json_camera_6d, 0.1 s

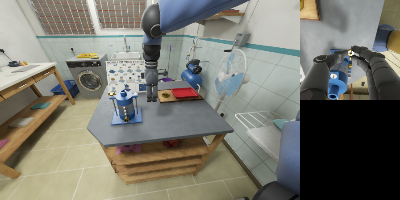R 5 -14 577, -1 81 59, 13 59 -80, 7, tips 0 -16 176, 15 14 179, -15 12 178. Base. Head -12 36. Camera 507, 0 -81 -58
{"arm": {"position": [0.005, -0.014, 0.577], "rotation": [0.992, -0.070, 0.106, 0.127, 0.586, -0.800], "gripper": 0.007, "thumb": [0.000, -0.016, 0.176], "index": [0.015, 0.014, 0.179], "middle": [-0.015, 0.012, 0.178]}, "base": [0.000, 0.000, 0.000], "head": [-0.201, 0.620]}

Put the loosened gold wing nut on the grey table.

{"arm": {"position": [0.031, 0.027, 0.591], "rotation": [0.992, -0.072, 0.104, 0.126, 0.584, -0.802], "gripper": 0.000, "thumb": [0.000, -0.010, 0.174], "index": [0.015, 0.006, 0.176], "middle": [-0.015, 0.008, 0.177]}, "base": [0.000, 0.000, 0.000], "head": [-0.199, 0.620]}
